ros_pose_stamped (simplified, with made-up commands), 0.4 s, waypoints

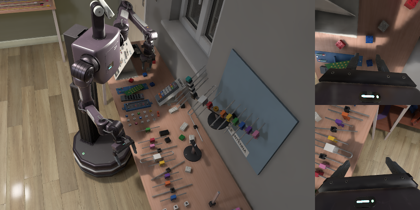R 436 -399 108, 45 -19 -88, -39 -92 0, 110. L 209 399 119, -1 0 -100, 72 70 -1, 50. Base. Camera 797 -1141 1448, -20 66 -73, 92 37 9
right_pose: {position: {x: 0.4363, y: -0.3992, z: 0.1083}, orientation: {x: 0.949, y: -0.193, z: 0.245, w: 0.049}}
right_gripper: {position: 0.1100}
left_pose: {position: {x: 0.2093, y: 0.3991, z: 0.1189}, orientation: {x: -0.388, y: -0.921, z: 0.003, w: 0.002}}
left_gripper: {position: 0.0503}
base: {forward: 0.0000, left: 0.0000, turn_left: 0.000}

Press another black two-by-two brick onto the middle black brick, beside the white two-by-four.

right_pose: {position: {x: 0.4366, y: -0.3992, z: 0.1087}, orientation: {x: 0.949, y: -0.192, z: 0.245, w: 0.049}}
left_pose: {position: {x: 0.2994, y: 0.2813, z: 0.1302}, orientation: {x: -0.388, y: -0.922, z: 0.004, w: 0.002}}
base: {forward: -0.0002, left: 0.0001, turn_left: 0.000}
